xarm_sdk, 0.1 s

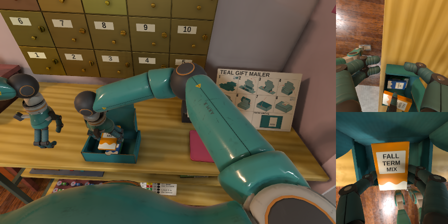R 475 117 108, 24 -2 -97, -9 -100 0, 63, tips 0 -40 145, 12 40 147, -12 40 147. L 461 309 132, 0 0 -100, 100 0 0, 46, tips 0 32 130, 12 -31 130, -12 -31 130. Base. Camera 19 -77 651, 75 -7 -66, -6 -100 4
right.set_servo_cartesian([474.9, 117.5, 108.0, -179.9, -14.1, -5.0])
right.set_gripper_position(426)
right.move_thumb(0.0, -40.0, 145.3)
right.move_index(11.5, 40.2, 146.6)
right.move_middle(-11.5, 40.3, 146.6)
left.set_servo_cartesian([461.1, 309.0, 131.9, 179.9, -0.2, 89.8])
left.set_gripper_position(309)
left.move_thumb(0.0, 32.1, 129.7)
left.move_index(11.5, -30.9, 130.4)
left.move_middle(-11.5, -30.8, 130.3)
base.move(0.0, 0.0, 0.0)

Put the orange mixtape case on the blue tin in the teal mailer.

right.set_servo_cartesian([484.1, 117.0, 99.0, -179.9, -14.2, -5.0])
right.set_gripper_position(325)
right.move_thumb(0.0, -29.2, 143.8)
right.move_index(11.5, 30.3, 145.6)
right.move_middle(-11.5, 30.5, 145.6)
left.set_servo_cartesian([461.1, 309.2, 131.7, 179.9, -0.2, 89.8])
left.set_gripper_position(311)
left.move_thumb(0.0, 32.2, 129.6)
left.move_index(11.5, -31.1, 130.3)
left.move_middle(-11.5, -30.7, 130.0)
base.move(0.1, 0.2, 0.0)
